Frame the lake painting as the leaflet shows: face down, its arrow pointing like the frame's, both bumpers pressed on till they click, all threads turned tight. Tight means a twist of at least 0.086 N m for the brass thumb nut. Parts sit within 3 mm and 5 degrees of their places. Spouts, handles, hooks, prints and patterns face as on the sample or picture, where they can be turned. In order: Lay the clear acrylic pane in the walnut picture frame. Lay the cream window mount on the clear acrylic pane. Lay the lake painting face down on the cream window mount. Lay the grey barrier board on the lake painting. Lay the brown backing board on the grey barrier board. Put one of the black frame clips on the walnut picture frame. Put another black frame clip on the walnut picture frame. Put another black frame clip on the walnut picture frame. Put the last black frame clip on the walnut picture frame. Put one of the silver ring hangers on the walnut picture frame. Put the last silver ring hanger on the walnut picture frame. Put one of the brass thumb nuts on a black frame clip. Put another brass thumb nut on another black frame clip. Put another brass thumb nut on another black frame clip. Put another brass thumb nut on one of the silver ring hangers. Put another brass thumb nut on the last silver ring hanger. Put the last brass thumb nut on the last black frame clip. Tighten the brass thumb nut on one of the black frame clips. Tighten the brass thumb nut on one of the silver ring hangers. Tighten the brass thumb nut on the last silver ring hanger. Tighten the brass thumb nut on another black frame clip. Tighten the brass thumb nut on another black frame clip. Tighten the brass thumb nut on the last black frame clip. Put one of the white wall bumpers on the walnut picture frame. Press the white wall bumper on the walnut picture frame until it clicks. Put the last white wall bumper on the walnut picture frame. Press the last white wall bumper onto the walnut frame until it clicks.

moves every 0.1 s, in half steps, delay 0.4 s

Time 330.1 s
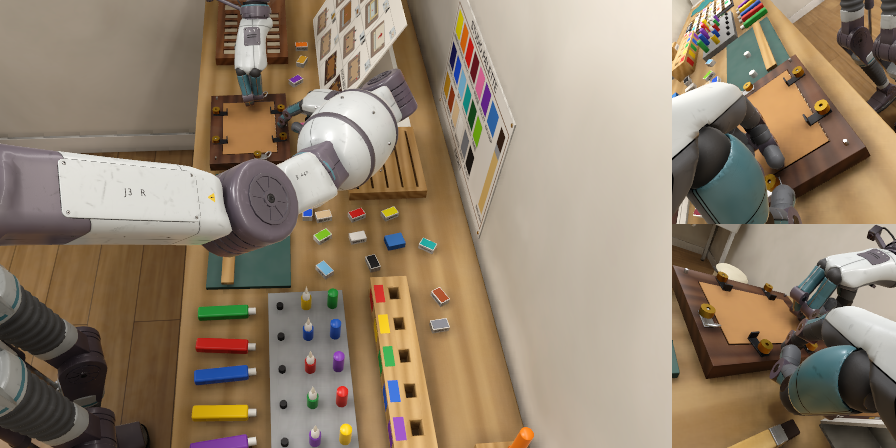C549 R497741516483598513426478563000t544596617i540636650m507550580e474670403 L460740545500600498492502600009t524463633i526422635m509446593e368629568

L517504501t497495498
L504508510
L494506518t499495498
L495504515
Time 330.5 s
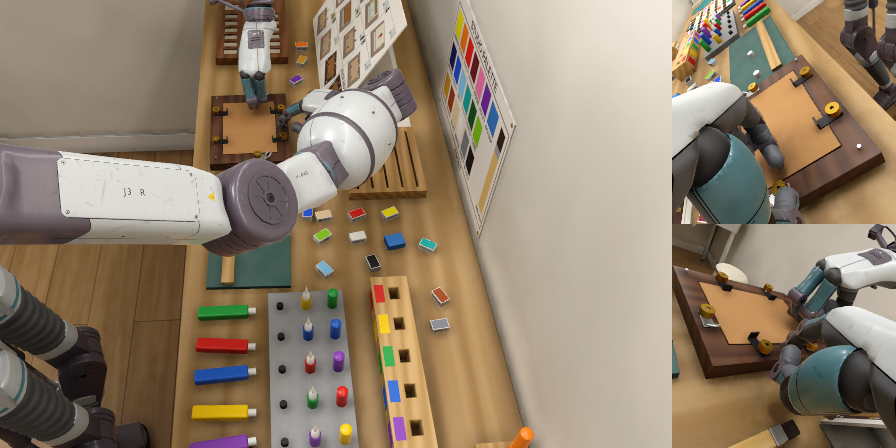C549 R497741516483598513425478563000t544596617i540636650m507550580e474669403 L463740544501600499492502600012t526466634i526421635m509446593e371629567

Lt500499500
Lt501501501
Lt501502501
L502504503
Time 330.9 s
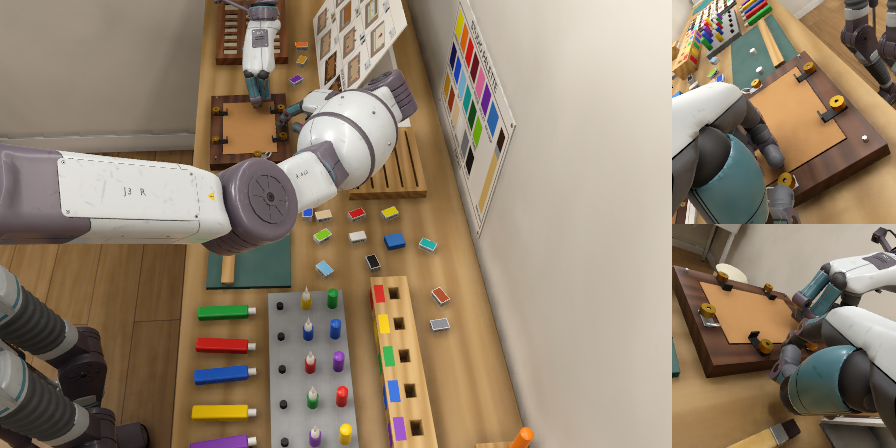C549 R497742516483598513426478563000t544596617i540636649m507550580e474669403 L463740546500600498492502600007t523461632i526421635m509446593e371629567

L507504512
L512504519
Ri498476507 L505504516
L495504510
L485504509
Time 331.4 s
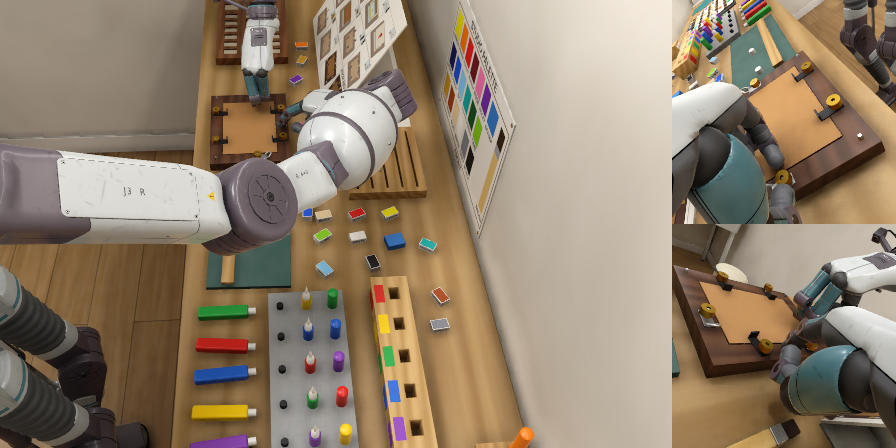C549 R497742516483598513426478563000t544596617i540636649m507550580e474669403 L463740547501600498492502600008t524462633i526421635m509446593e372629567

Ri497475507 L480506510
L479506511
L483508510i501504499
L494508487499500503500i501505498
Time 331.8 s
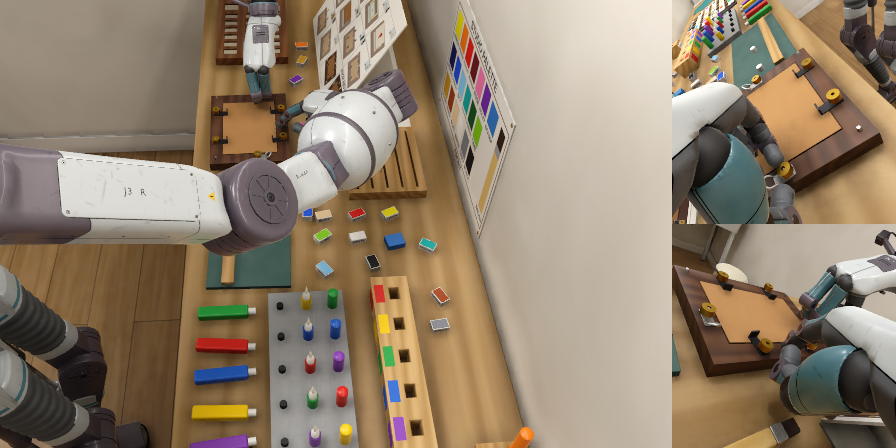C549 R497742516483598513426478563000t544596617i540638649m507550580e474669403 L463739549500600498492502600010t524463633i526419636m509446593e371629567

L506506464i501506498
Ri498476506 L515504467i500502499
Ri498476506 L516502488i500499500
L518504498
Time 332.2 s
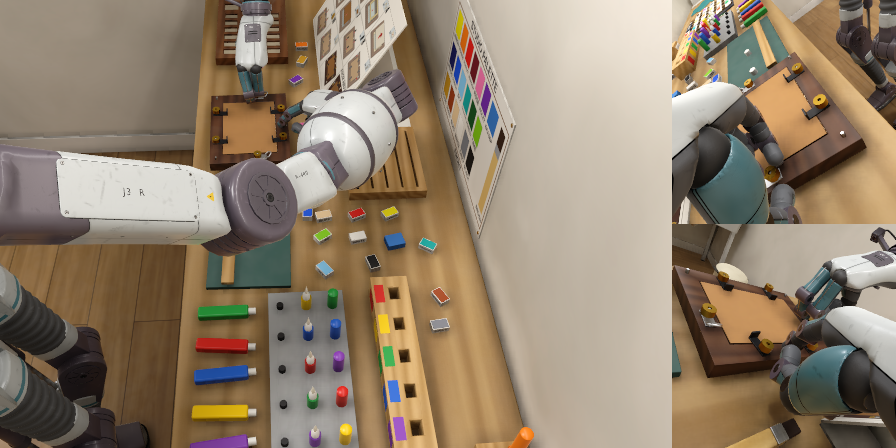C549 R497741516483598514425478563000t544596617i539637650m507550580e474669403 L459740548500600498492502600009t524463633i526420635m509446593e368629568

L520504502
Ri499476505 L522504501t496497499
L518506503t496496499
L513506518t496495498
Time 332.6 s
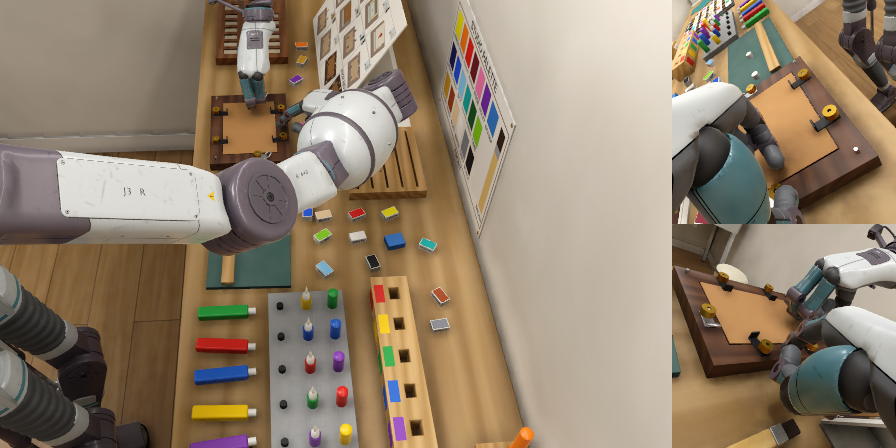C549 R496741516483598514425478563000t544596617i540636650m507550580e474669403 L461740544499600499492501600011t527465634i526421635m509446593e370629567

Ri498476506 L505506532
Ri498476506 L497504530t500498499
L490502518t502501500
L485504509t502502501
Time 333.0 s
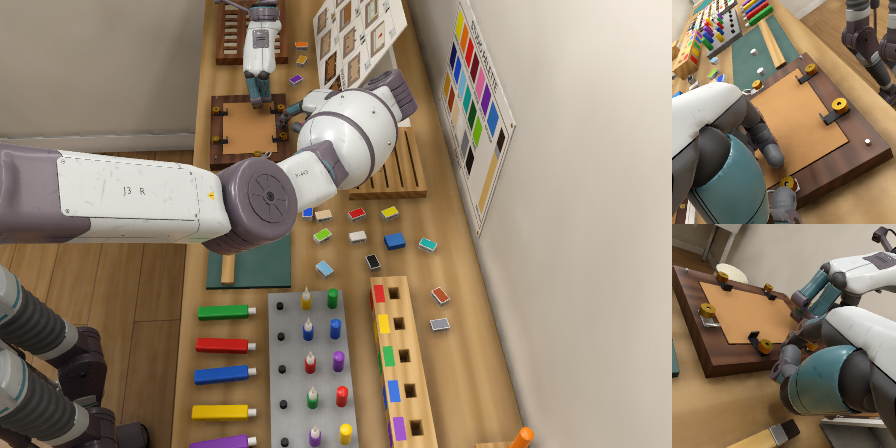C549 R497742516483598514426478563000t544596617i540636649m507550580e474669403 L464740546499600498492502600009t523463633i526421635m509446593e373630567

L481504507i500502500
L481506512i500504500
L485506509
Ri498475507 L494508487i501506498
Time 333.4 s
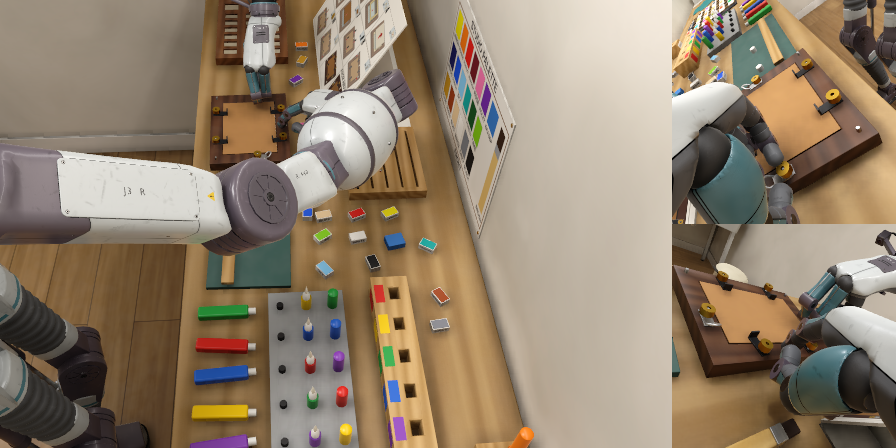C549 R497742516483598513426478563000t544596617i540637649m507550580e474669403 L462740549500600498492502600010t524462633i526418636m509446593e371630567

L506506464i501506498
L515502467i500501499
L516502488i500499500
L518504498
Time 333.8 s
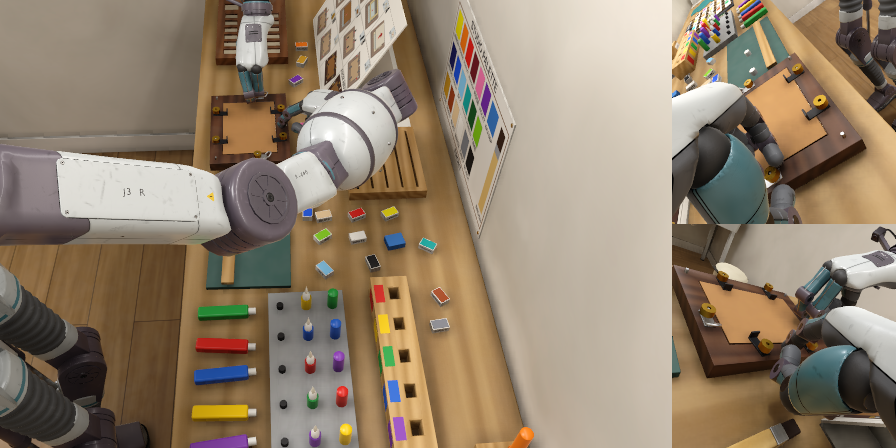C549 R497742516483598513426478563000t544596617i540636649m507550580e474669403 L459740548500600498492502600009t524463633i526421636m509446593e368629568

L520504502t498498499
L523504503
Ri498476506 L521504504t495496499
L516504518
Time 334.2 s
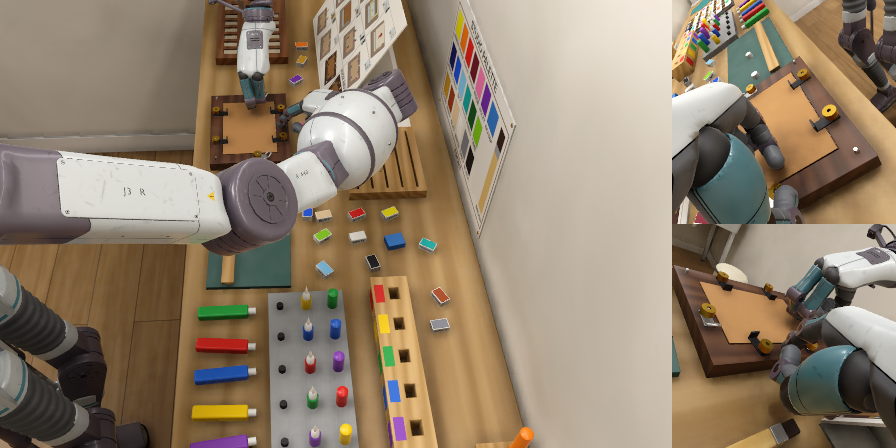C549 R497741516483598513425478563000t544596617i540636650m507550580e474669403 L461740544499600499492501600011t527465634i526422635m509446593e370629567

L508504532t496495498
L499504529t499498499
Ri498476506 L492504517t501501500
L485504509
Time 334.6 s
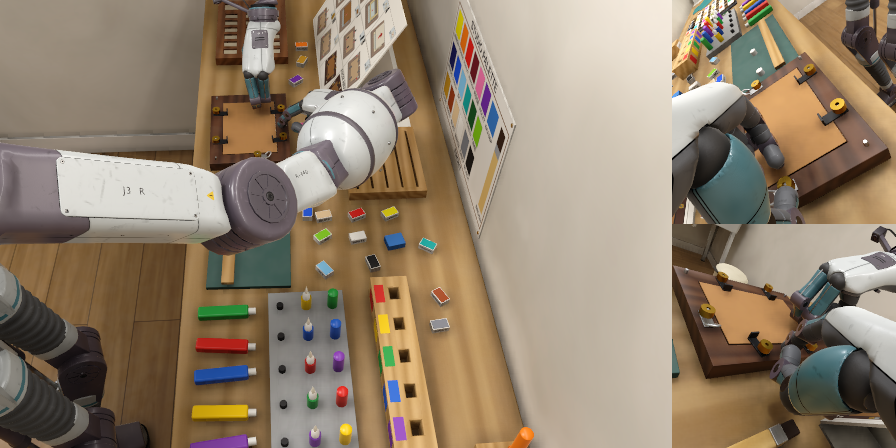C549 R497741516483598514425478563000t544596617i540636650m507550580e474669403 L464740546500600498492502600009t523463633i526421635m509446593e372630567

L479504508e484488505
L479506511
L485508509
Ri498475506 L493510488i501506498
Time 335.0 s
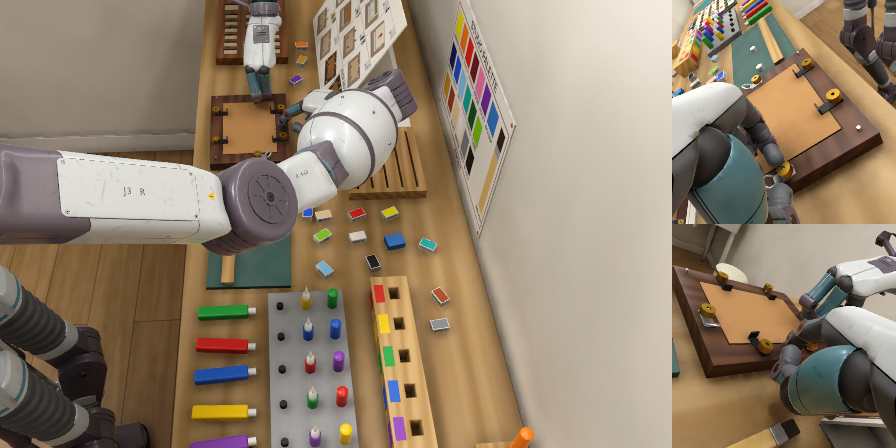C549 R497741516483598513426478563000t544596617i540636650m507550580e474669403 L463740549500600498492502600010t523462633i526419636m509446593e371630567

L506506464i501506498
L512504467i500502500
L516502488i500499500
L518504498
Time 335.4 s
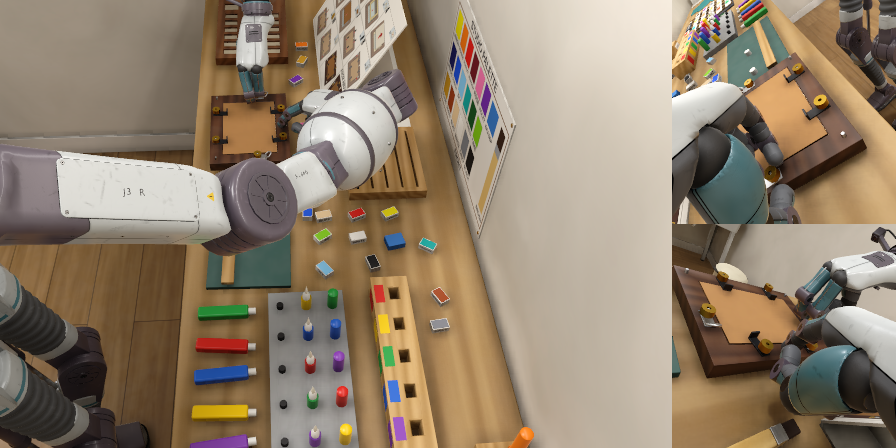C549 R497741516483598513426478563000t544596617i540636650m507550580e474669403 L459740548500600498492502600009t524463633i526420635m509446593e369628568

L519504500t499497499i500499500
Ri498477505 L519504500
L519504500t497496499
L510504508t497495498
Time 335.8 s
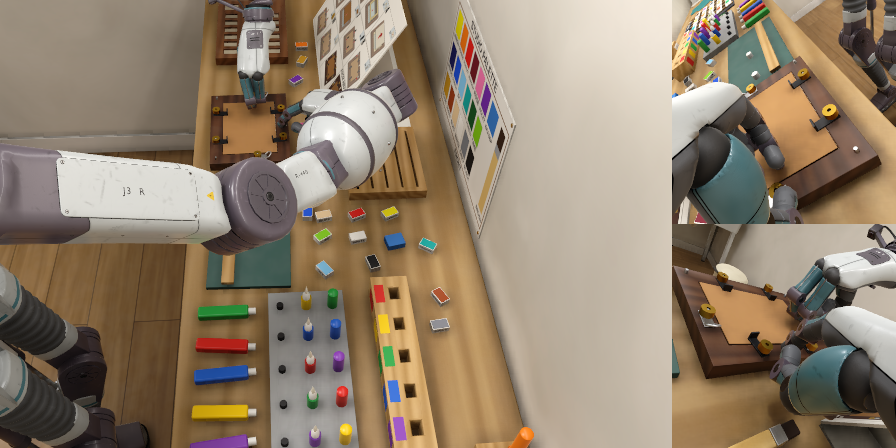C549 R496741516483598514425478563000t544596617i540635650m507550580e474669403 L461740544499600499492501600011t526465634i526421635m509446593e370629567

L499506517
L495506515t499495499
Lt500498500
Ri498475507 Lt501501500
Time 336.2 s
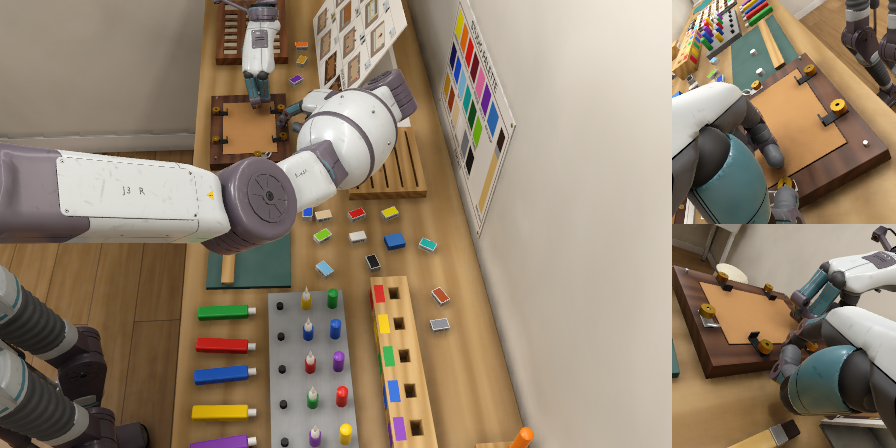C549 R497742516483598513425478563000t544596617i540636649m507550580e473669403 L463740545500600498492502600010t524464634i526421635m509446593e372629567

Ri498475507 Lt501502500
L502504503500496500500t501501501i500501501
L502506503500478500500t500499500i500501500
L500506504500456500500t501494498i501506498m500500497
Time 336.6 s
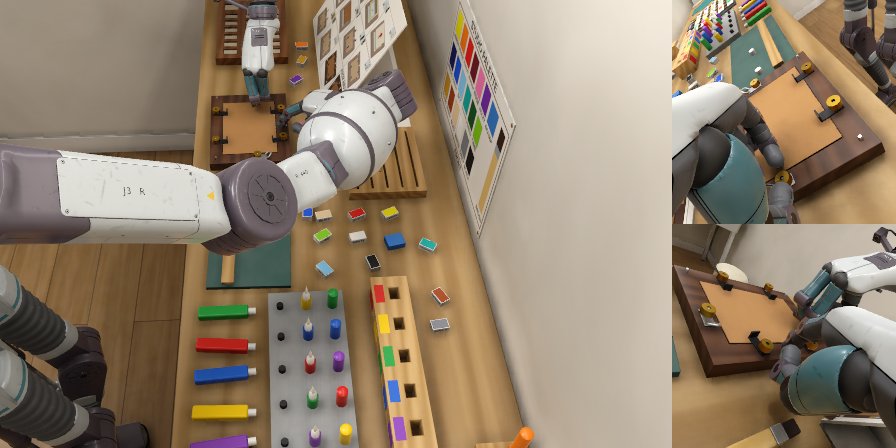C549 R497742516483598513425478563000t544596617i540637649m507550580e474669403 L463740546500600498492502600006t523460633i526421635m509446593e371629567

Ri498474507 L500504504499436498500t500498499i500502499m500499500
L500502507499428498500t500501501i500500501m500500501
L499504506499436498500
L502504503499450498500t500501501i500501501
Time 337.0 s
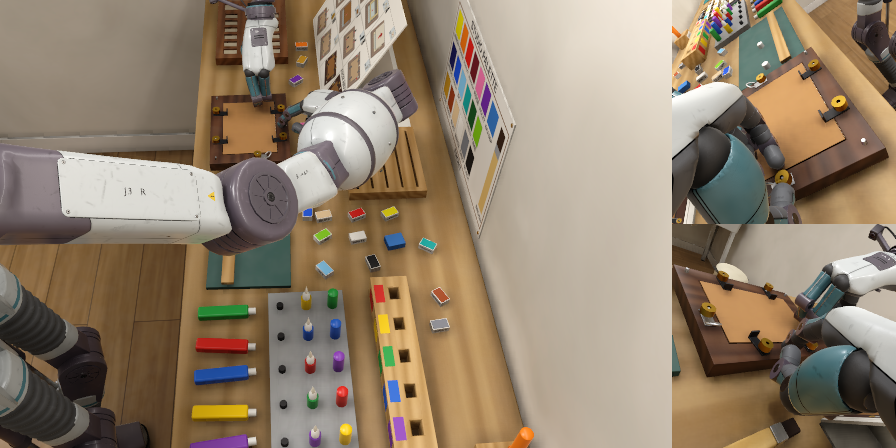C549 R497742516483598513425478563000t544596617i540637649m507550580e474669403 L463740547499600499475501597006t524460633i526423635m509446592e367629568

L504504502499472498500t500496500i501505500
Lt500495500
Lt500499500i501505500
Lt500498498i500503498m500500499
